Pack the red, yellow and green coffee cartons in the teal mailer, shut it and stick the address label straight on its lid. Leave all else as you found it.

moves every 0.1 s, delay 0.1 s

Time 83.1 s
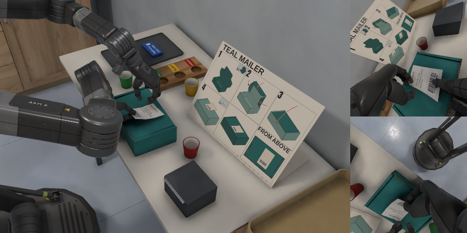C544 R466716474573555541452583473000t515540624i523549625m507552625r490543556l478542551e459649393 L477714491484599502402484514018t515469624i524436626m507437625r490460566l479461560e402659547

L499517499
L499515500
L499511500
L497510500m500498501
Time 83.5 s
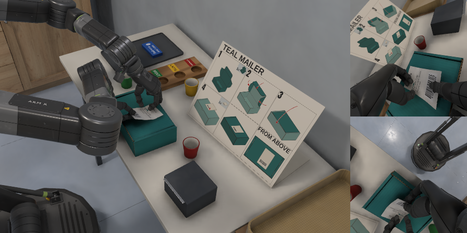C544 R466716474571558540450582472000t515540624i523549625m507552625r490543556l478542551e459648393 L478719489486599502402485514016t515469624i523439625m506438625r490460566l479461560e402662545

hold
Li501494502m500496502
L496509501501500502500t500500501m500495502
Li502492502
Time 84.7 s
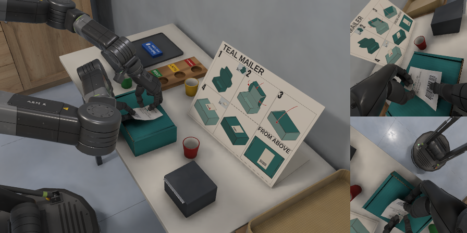C544 R466716474571557540450582472000t515540624i523549625m507552625r490543556l478542551e459649393 L478719489486599502402486514015t515470625i523440625m506438625r490460566l479461560e402662545

Rt501500500i500501500m500499500 Li502486503m500492503
Rt500499500m500501500
Rt500499500i500502501m500502500 Li502485503m501492503
Rt500499500i500505502m500503500 Lt501500500m501492503
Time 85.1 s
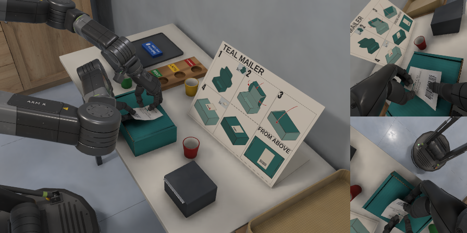C544 R466716474571557540450582472000t515538624i523549625m507552625r490543556l478542551e459649393 L478719489486599502402486514017t514470625i523439625m506437625r490460566l479461560e402662545

Rt500498499i501508502m500503500 Li503485503
Rt500493499i501514500m500508500r500499504l501498502 Li503484503m501492503
Rt500494500i501514498m500508500l500499503
Rt500497501i500511498m499507500r500497504l501498505
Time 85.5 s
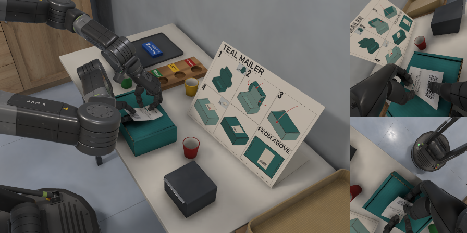C544 R466716474571557540450582472008t515535624i523556627m507558625r490542557l478542551e459649393 L478719489486599502402486514017t515470625i524439625m506437625r490460566l479461560e402662545

Ri500502500r500499505l500499504 Li503483503
R498499500i500497501r500499505
R496499499r500500504l500500502 Li503482503m500491504
R494498498 Lm500492503
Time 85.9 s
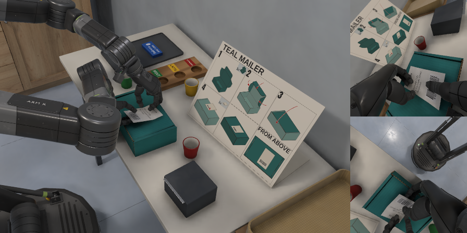C544 R466716474571557540450582472018t515532625i524564626m506565625r490540564l478540557e459649393 L478719489486599502402486514018t515470625i524439625m507436625r490460566l479461560e402662545

R492498496m500499500l501500502 Li502482502
R490498495m500498499r500500501 Li502481502
R488498494
R483497491m500498498l500499501
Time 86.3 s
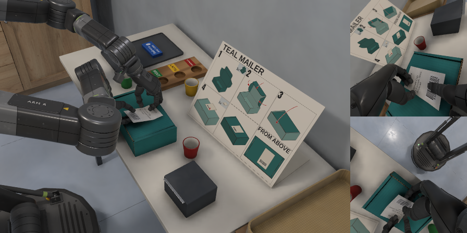C544 R464715474572557541450582473017t515532625i524563626m506564626r490540566l479540559e459649393 L478719489486599502402486514018t515470625i524437625m506437625r490460566l479461560e402662545

R477496487
R476492481m500499500
R478491474 Li503486503m500494503
R487488463e498488467 L498506501
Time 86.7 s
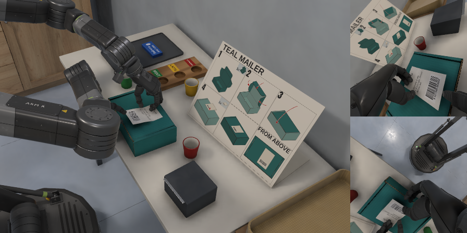C544 R457714469571557541450582472016t515532625i524562626m506563625r490540566l478539560e458649390 L478719489487599502402486514021t515470625i524434625m506435625r490460566l479461560e402662545

R499487452 L499498498i503487503m500495503
R509485446 L504495490i503488502
R512485445 L511497477i502492501m500498501
R510486453 L512503475i501496501m500504499
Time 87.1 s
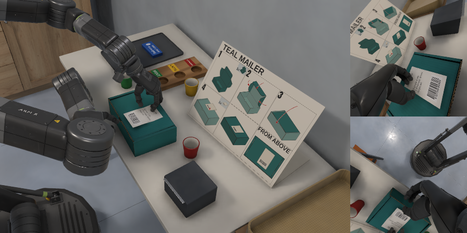C544 R455709452571557540450582472016t515532625i524562626m506562625r490540566l478539560e456644373 L478718488485599502402485514027t515470625i526426628m506430628r490460566l479461560e403661544

R507490464 L506509484i500499500m500506497e509501484
R503493479 L500512496i501500500
R501497492 Li501499500
L494507500i501500500
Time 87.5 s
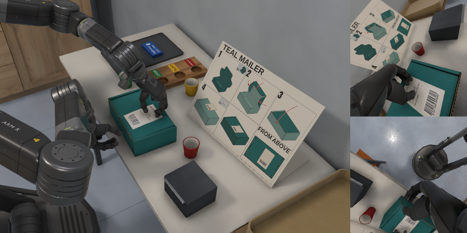C544 R458705437571557541450582472016t515532625i524562626m506562625r490540566l478539560e450639356 L483718481486599502402486514022t515470625i524430627m506436626r490460566l479461560e407661538

L492500499i501501500m500501500
L484497495i501503499
L473498489i500504499
L472502488i499504499
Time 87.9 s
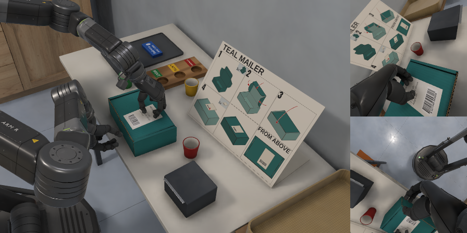C544 R459705437571558540450582472016t515532625i524562626m506562625r490540566l478539560e449639355 L480718480485599502402485514021t515470625i525432627m506437625r490460566l479461560e407661539

R498498501 L481509493i499504499
L493510499
L498508501
L497503503
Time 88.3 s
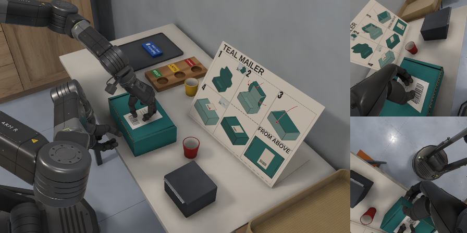C544 R458705437571557540450582472016t515532625i524562626m506562625r490540566l478539560e449639355 L474719477486599502402486514018t515470625i524437625m506437625r490460566l479461560e405663540

L495496505
L491493514i500499501
L487494525m500499500
L487501526e486497522
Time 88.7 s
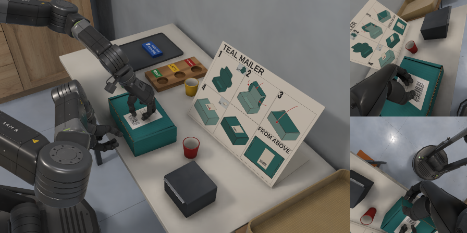C544 R459705437571558540450582472016t515532625i524562626m506562625r490540566l478539560e449639355 L472719478485599502402485514018t515470625i524437626m506437625r490460566l479461560e404663542

L491509516
R499499500 L497510505
L499508501
L496503500i500498500
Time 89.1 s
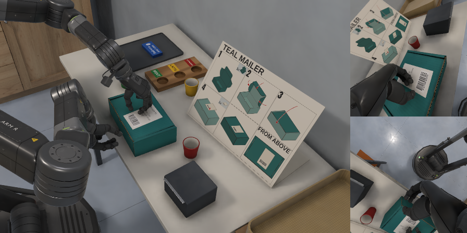C544 R458705437571557540450582472016t515532625i524562626m506562625r490540566l478539560e449638355 L469719485486599502402485514017t515470625i524438625m506437625r490460566l479461560e400663547

L493496499
L485493495i500497501
L475495489
L473502488i501500500
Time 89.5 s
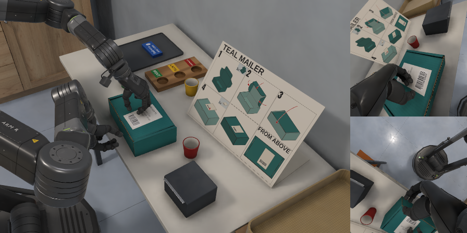C544 R459705437571558540450582472016t515532625i524562626m506562625r490540566l478539560e449639355 L466718484485599502402485514019t515470625i523436626m506436625r490460566l479461560e399663548

L482510492i500501500
L494511498
hold
L498503500
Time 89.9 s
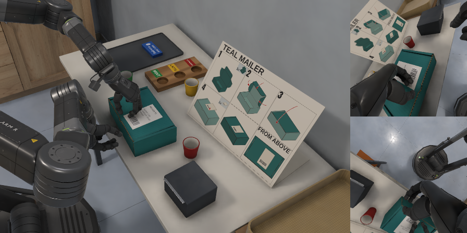C544 R458705437571557540450582472016t515532625i524562626m506562625r490540566l478539560e449638355 L461720481486599502402486514017t515470625i523439625m506437625r490460566l479461560e398665548

L499496498
L503493489i501497501
L510494477e517496480
L511501475
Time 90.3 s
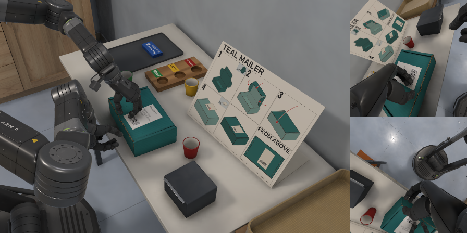C544 R459705437571558540450582472016t515532625i524562626m506562625r490540566l478539560e449639355 L462719478485599502402484514019t515470625i524436626m506436625r490460566l479461560e401664545

L507509484i500501500
L501510496i500501499
L498507501
Li501496501
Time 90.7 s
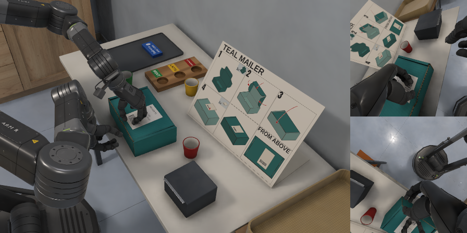C544 R459705436571557540450582472016t515532625i524562626m506562625r490540566l478539560e449639355 L465720473485599502402485514016t515470625i523440625m506437625r490460566l479461560e404665541

L496506501
Li501495502
Lm500498502
Li501494502
R499498501t500498500i500502500m500502501 L496504501t500502500i501491502m500495502
R499492500t500492500i500508500m500508501 L496491502t500508499i501483501m500488501
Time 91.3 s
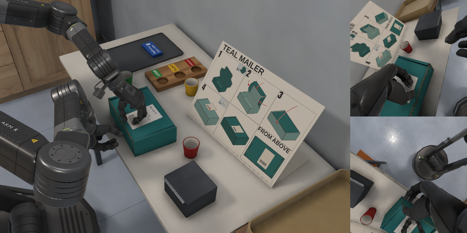C544 R458705437571557540450582472016t515532625i524562626m506562625r490540566l478539560e449639355 L465720473486599502402486514017t515470625i523439625m506437625r490460566l479461560e403665541

R500485500t500487500i500513500m500513500 L495477505t500513500i501476501m500481501
R500480500t500483500i500516500m500516500 L487463517t500516500i500476499m500479500
R499478501t500485500i500514500m500514500 L475458532t500513500i500490499m500489499e484478536
R498478502 L465461546t500508500i500499500e473478546
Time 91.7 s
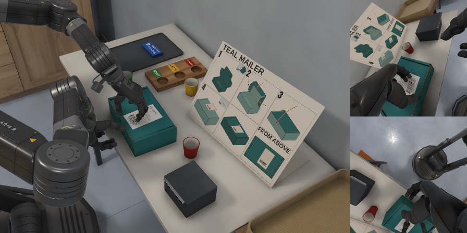C544 R459699436571558540450582472047t515516625i524578626m506578626r490540566l478539560e449635354 L462711476485599502402485514055t515485625i524413625m506416626r490460566l479461560e401660548

R498481502 L461467551i500503500m500501500e464480549
R499488501 L460471552e458482547
L462472550i500501500
L469477541
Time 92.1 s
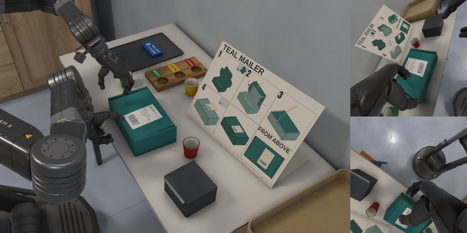C544 R458693437571558540450582472059t515510625i524584626m506584626r490540566l478539560e449633354 L448698495485599502402485514060t515491625i524415625m506415625r490460566l479461560e386653566

L477484530
L486490516
hold
hold
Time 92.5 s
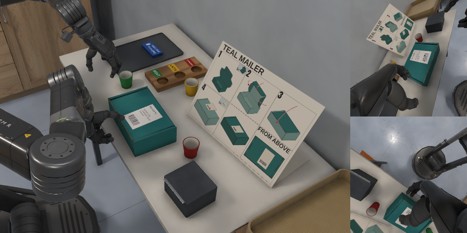C544 R458693437571557540450582472059t515509625i524584626m506584626r490540566l478539560e449633354 L440693505485599502402485514060t515491625i524415625m506416625r490460566l479461560e377650572

hold
hold
hold
hold
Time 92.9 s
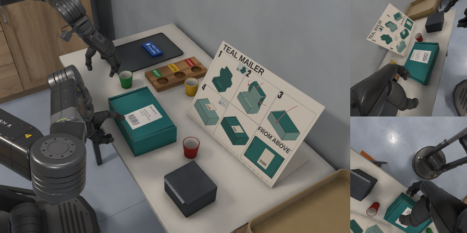C544 R459693437571558540450582472059t515509625i524584626m506584626r490540566l478539560e449633354 L440693505485599502402484514060t515491625i524415625m506416625r490460566l479461560e377650572

hold
hold
hold
hold
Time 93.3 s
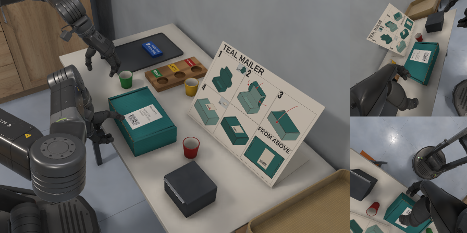C544 R459693437571557540450582472059t515509625i524584626m506584626r490540566l478539560e449633354 L440693505484599502402484514060t515491625i524415625m506416625r490460566l479461560e377650572

hold
hold
hold
hold
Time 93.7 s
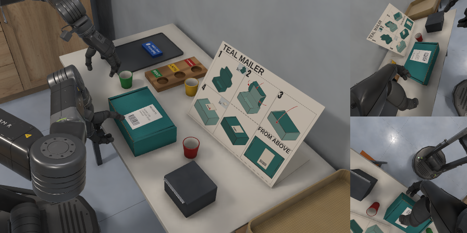C544 R459693437571557540450582472059t515509625i524584626m506584626r490540566l478539560e449633354 L440693505484599502402484514060t515491625i524415625m506416625r490460566l479461560e377650572

done
